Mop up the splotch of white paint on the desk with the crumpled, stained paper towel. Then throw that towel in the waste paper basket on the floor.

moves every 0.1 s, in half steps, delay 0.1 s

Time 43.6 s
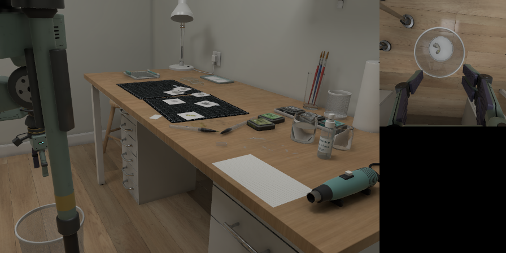C520 R364647521500600500443500582080e315572446

hold
hold
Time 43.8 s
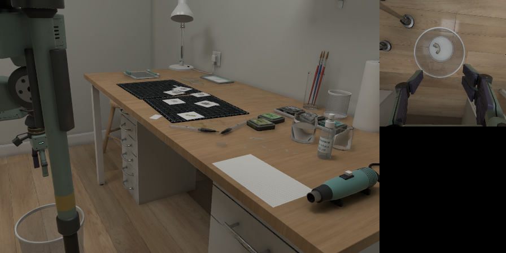C520 R364647521500600500443500582080e315572446

done
